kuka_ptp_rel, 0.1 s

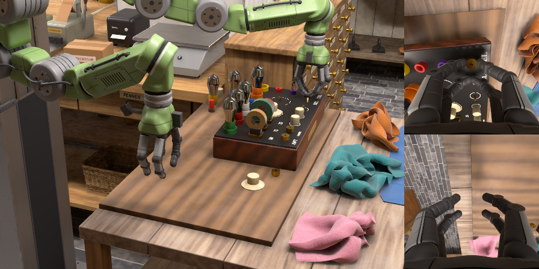R joints 11 -23 93 46 113 156 12, 472 -269 151, 0 0 -100, 0 100 0, 40, tips 18 -28 146, 18 28 146, -18 28 146, -18 -28 146. L joints 21 56 8 35 48 -125 -162, 654 405 104, 0 -7 -100, 100 -9 0, 15, tips 19 15 146, 18 -16 146, -18 -6 145, -18 5 145. Torso joints 744. Base. Camera 1027 -1399 821, -34 84 -43, 93 37 0

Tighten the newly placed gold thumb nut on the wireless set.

R: GRIP(40.1)
L: GRIP(0.0)
L: SET_thumb({thumb_x 0.1, thumb_y 4.0, thumb_z 1.8})
L: SET_index({index_x 0.0, index_y -5.5, index_z 2.1})
L: SET_middle({middle_x 0.0, middle_y -4.3, middle_z 2.5})
L: SET_ring({ring_x 0.0, ring_y 5.3, ring_z 2.6})
